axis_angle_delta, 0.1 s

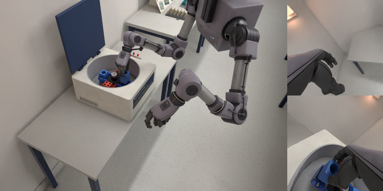R 501 -166 217, 0 0 -100, 70 71 0, 42, tips 15 18 124, 23 75 125, 5 75 125, -12 42 56, -28 40 51. L 504 400 401, 0 1 -100, -100 0 0, 62, tips 15 -8 125, 24 -85 125, 5 -85 126, -11 -40 66, -27 -38 59. Base. Camera 785 957 1183, -25 -66 -71, -95 31 4

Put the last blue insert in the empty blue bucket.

right position: 0.0 0.0 -0.3; rotation: 0.05 1.00 0.04 0.5; gripper: 2.7; thumb: 0.6 4.8 -2.0; index: -0.2 -2.6 -0.7; middle: 0.0 -2.4 -0.9; ring: 0.0 0.0 0.0; little: 0.0 -0.1 0.0
left position: 0.0 0.0 0.0; thumb: 0.0 0.0 0.0; index: 0.0 0.0 0.0; middle: 0.0 0.0 0.0; ring: 0.0 0.0 -0.1; little: 0.0 0.0 0.0
